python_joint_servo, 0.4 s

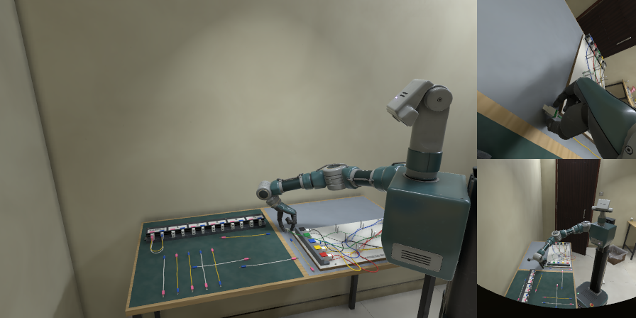R joints 73 30 -92 48 78 -111 147, 555 -298 18, -17 16 -97, -68 -73 0, 13, tips 15 27 124, 15 67 125, 7 43 74, -10 40 67, -21 39 60. Torso joints 697. Base. Camera 30 848 745, 55 -78 -29, -82 -57 -2
arm.servo_j([1.279, 0.530, -1.603, 0.846, 1.367, -1.937, 2.566])
arm.gripper.move(0.013)
arm.move_thumb(0.015, 0.027, 0.124)
arm.move_index(0.015, 0.067, 0.125)
arm.move_middle(0.007, 0.043, 0.074)
arm.move_ring(-0.010, 0.040, 0.067)
arm.move_little(-0.021, 0.039, 0.060)
torso.move(0.697)
base.move(0.000, 0.000, 0.000)

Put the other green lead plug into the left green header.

arm.servo_j([1.277, 0.532, -1.603, 0.849, 1.365, -1.935, 2.568])
arm.gripper.move(0.006)
arm.move_thumb(0.015, 0.032, 0.124)
arm.move_index(0.015, 0.061, 0.126)
arm.move_ring(-0.010, 0.041, 0.066)
